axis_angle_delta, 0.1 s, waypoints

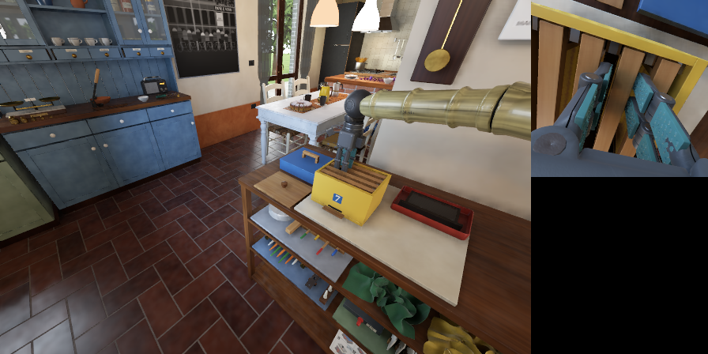R 863 -17 149, -1 0 -100, 91 -41 -1, 28. Base. Camera 133 30 543, 78 29 -55, 35 -94 0

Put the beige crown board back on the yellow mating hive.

position: 0.0 0.0 0.0; rotation: 0.77 0.63 -0.12 0.2; gripper: 2.4
base: 0.0 0.0 0.0
